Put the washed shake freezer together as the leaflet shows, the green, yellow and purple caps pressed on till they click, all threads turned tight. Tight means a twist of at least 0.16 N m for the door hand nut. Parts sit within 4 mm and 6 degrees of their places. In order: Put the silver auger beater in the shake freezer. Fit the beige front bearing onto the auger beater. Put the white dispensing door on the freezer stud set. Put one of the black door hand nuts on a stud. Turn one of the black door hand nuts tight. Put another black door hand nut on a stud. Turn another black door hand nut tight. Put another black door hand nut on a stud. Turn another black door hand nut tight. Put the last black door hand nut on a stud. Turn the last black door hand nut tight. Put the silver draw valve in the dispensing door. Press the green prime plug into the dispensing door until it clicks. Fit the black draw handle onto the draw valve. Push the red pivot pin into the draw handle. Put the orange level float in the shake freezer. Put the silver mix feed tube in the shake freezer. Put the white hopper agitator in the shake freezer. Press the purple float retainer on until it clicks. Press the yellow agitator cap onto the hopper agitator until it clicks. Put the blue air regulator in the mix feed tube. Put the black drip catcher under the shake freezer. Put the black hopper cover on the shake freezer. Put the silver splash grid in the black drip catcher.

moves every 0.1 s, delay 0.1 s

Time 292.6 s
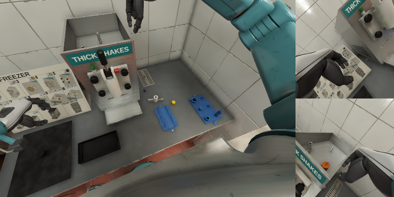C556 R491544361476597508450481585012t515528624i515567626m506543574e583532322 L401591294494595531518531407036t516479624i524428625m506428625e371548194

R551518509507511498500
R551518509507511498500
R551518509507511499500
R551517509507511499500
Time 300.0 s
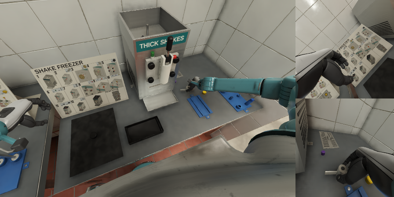C556 R570644374470594515545500590019t515522624i515569626m506543574e611558297 L401592295494595531518531407036t516479624i524428625m506428625e371548194

Rt500504500i500494500
Rt500504500i500494500
Rt500502500i500496499
Rt500508498i501491497m500501498
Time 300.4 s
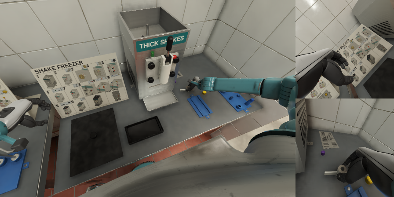C556 R570644374470594515544500590014t515525625i515565626m506543574e611558297 L401592295494595531518531407036t516479624i524428625m506428625e371548194

Rt501514496i502486495m500500497
Rt501516496i502485495m500500497
R500495500t501517495i502484495m500500497
R500487500t501512497i502489497m500500497
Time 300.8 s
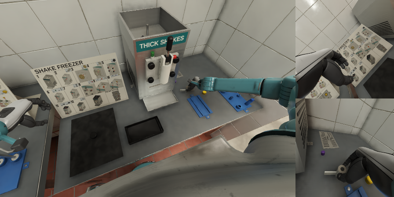C556 R570644374470594515544500590013t515526624i515563625m506543572e611558297 L401592295494595531518531407036t516479624i524428625m506428625e371548194

R501476499t501507499i501493499m500500497
R501466499i501493498m500500497
R501458497500499500500i501492498m500500497
R502453495m500500497
